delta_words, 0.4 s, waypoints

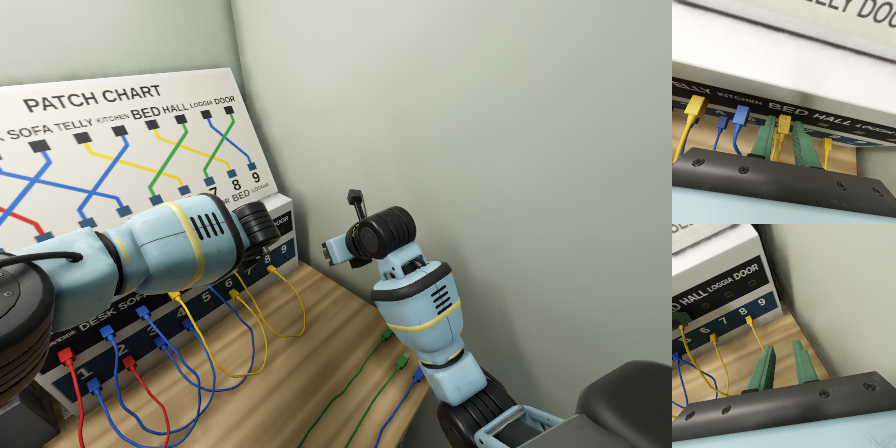R -3 405 495, -40 68 61, 84 1 54, 25. L -243 425 477, -51 75 43, 65 0 76, 25. Base. Head -22 34. Camera 603, 0 56 83, 100 0 0

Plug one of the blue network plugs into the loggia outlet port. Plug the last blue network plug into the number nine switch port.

R right 1 down 1 near 7 cw 3 L right 22 up 25 near 60 ccw 5 tipleft 1 B500500500
